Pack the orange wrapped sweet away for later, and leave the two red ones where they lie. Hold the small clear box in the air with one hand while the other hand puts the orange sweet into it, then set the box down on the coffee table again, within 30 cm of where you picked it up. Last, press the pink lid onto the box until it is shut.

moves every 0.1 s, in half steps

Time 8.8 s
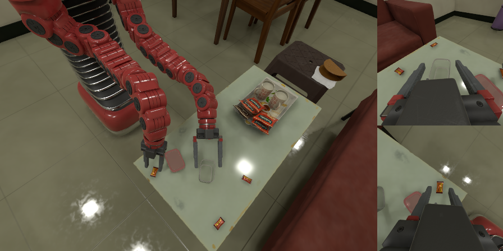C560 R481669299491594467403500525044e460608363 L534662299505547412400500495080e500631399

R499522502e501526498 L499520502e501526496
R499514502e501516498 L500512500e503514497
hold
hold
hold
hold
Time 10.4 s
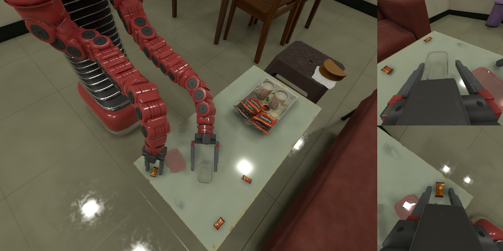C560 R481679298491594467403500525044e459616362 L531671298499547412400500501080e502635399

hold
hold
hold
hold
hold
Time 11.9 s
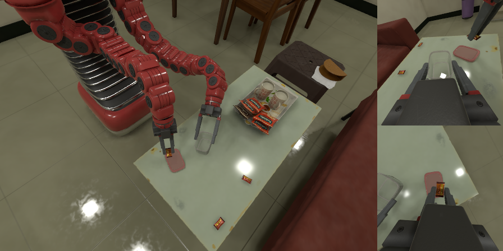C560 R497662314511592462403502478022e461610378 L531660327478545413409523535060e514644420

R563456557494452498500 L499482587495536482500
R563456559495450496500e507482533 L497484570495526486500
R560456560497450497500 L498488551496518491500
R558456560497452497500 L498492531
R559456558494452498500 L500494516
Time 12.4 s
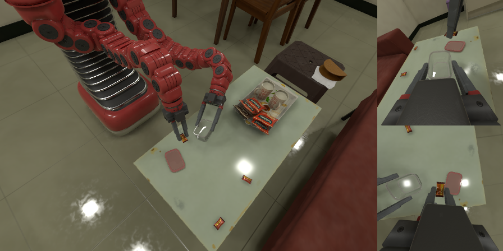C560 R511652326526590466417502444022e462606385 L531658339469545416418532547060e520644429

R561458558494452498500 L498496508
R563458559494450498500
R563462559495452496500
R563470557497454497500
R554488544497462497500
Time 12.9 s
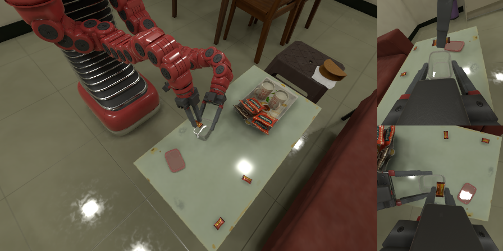C560 R524645339537589473441500419022e465603388 L531657340468544416418531548060e520644430

R542504528499472498500
R523512513499484498500
R511510505
hold
hold
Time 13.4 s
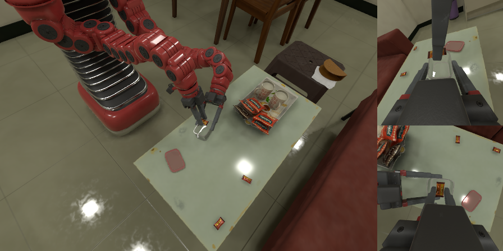C560 R529647341541588476450500414022e467603388 L531657340468545416418531548060e520644430

hold
hold
hold
R498498499
L500498500
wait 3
R503524497
R507548496
R512570493
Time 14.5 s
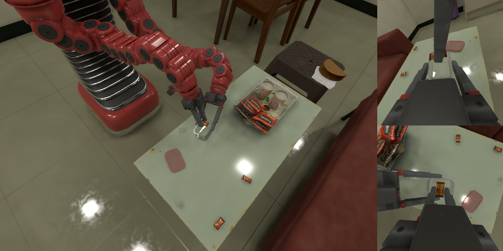C560 R530651340541588476450500414022e467605388 L531657340468545416418531548060e520644430

R515570492
R513558491
R511540491
R505524495
R501514498500500500507
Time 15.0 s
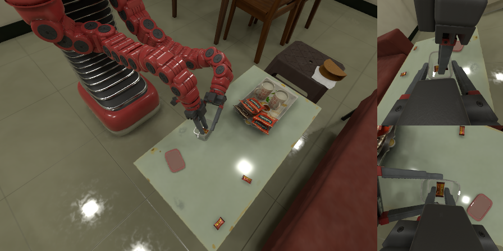C560 R532663339540588477450500414022e468611387 L531658340468545416418531548060e520644430

R500504500
hold
hold
R498492499
R493474504e499484504
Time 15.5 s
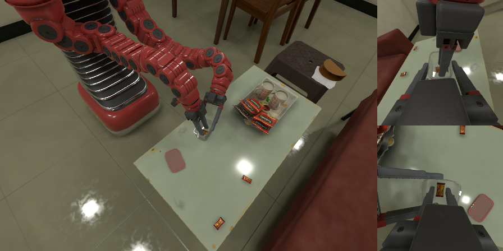C560 R533663339540588477450500414029e468611387 L531658340468545416418531548060e520644430

R485450508
R477422515
R468408512500498500500 L498498499501498502500
R456416488500496500500 L497508497505490512500
R441438457500494500500 L493520494511480522500
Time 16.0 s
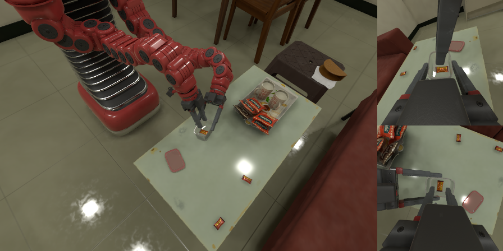C560 R528649340541588477451500413029e465605388 L531658339469545416417529547060e520644430

R428466424500490500500 L491532493513472528500
R418482405500486500503 L493536494514470531500
R413490393500484500500 L495536495514470531500
R414492391500484500517 L497534495512472530500
R414490389500484500500 L497536497509480521500
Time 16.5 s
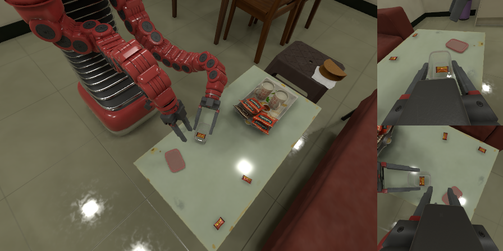C560 R512645322543588481459500409045e455601373 L530665338476547415405506530060e515650430

R414492389500486500515e448486396 L498536499e489518501
R414494391500484500500 L498528501
R413496393500486500515
R419494401500486500500 L499504502
R429492410500488500506 L498500499500500500520
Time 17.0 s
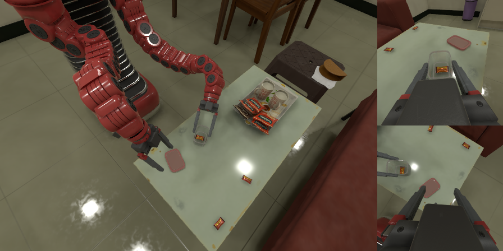C560 R493644299545588486469500405075e443597352 L530671338478548415403500526060e514653431

R443492428500490500500e454476425
R457496447500494500500e463494440
R474494468e474508460
R484496483e485514477
hold
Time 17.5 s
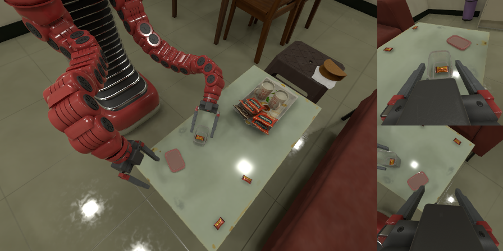C560 R485643288545588488474500404080e435595340 L530671338477548415403500526080e514654431

R498496499
hold
hold
hold
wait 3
R501498502 L501498502
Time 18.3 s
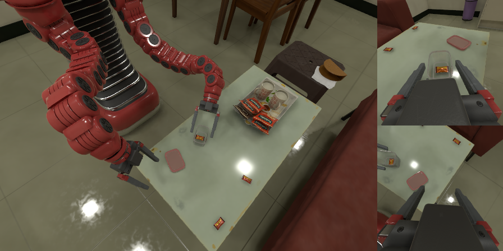C560 R484643287545588488473500404080e435595340 L530671338477548415403500526080e514654431

hold
hold
hold
hold
L499462510
L498432516502498501500
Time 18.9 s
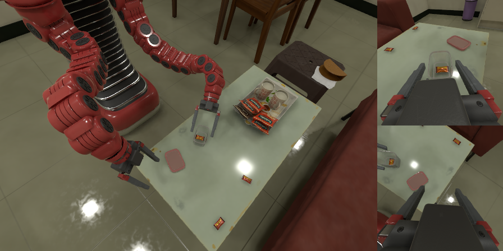C560 R485643287545588488474500404080e435596340 L530669339478548415403500526080e514653431

L485428500510488501500
L466452474520478501500
L448480446528468504500
L443496437530464504500
L441502434531462502500
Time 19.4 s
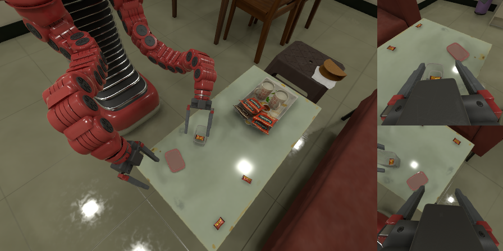C560 R485643287545588488473500404080e435595340 L522661332492561421400496507080e508645424

L441506434529462502500
L443506435529462502500
L441504436529462502500
L443504437531462502500
L442506440531462502500
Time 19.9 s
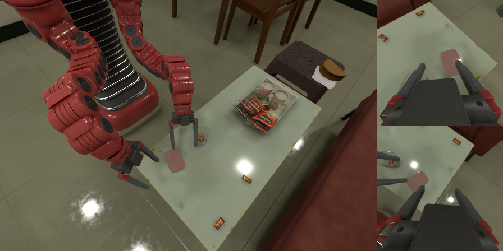C560 R485643287545588488473500404080e435596340 L510663318511577437402496478080e489636403

L445518445531464502500
L452530456529466502500
L466538474523474500500
L480540490515482500500
L494530500e475494485
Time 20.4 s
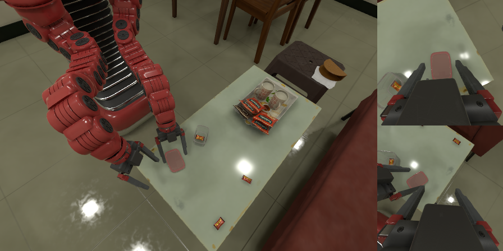C560 R484643287545588488473500404080e435596340 L502670310520586454409500459080e468625385

L499516502e489500493
hold
hold
L499500502
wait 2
L500516500
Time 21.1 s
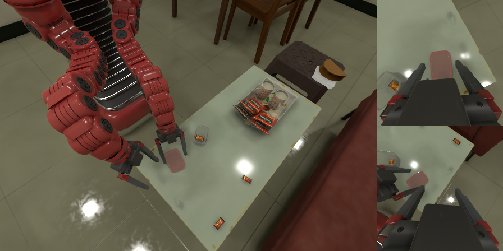C560 R485643287545588488473500404080e435595340 L502672310521586454409500458080e467625385

L498534499500498500500
L498540499
L498532501
L500516500500500500500
L500506500
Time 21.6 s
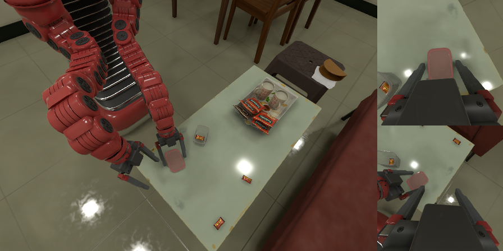C560 R485643287545588488473500404080e435595340 L502679310521587455410500457080e467629386

hold
hold
L501498502500500500486
hold
hold
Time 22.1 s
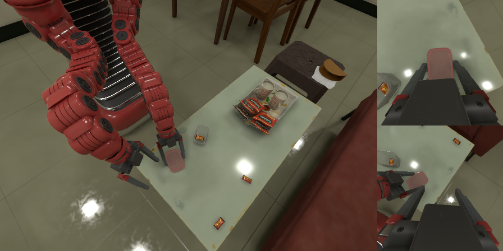C560 R485643287545588488474500404080e435595340 L502679310521587455409500458068e467629385

hold
L499492502
L498466508498508499500
L500438515498518499500
L511422528498530499500
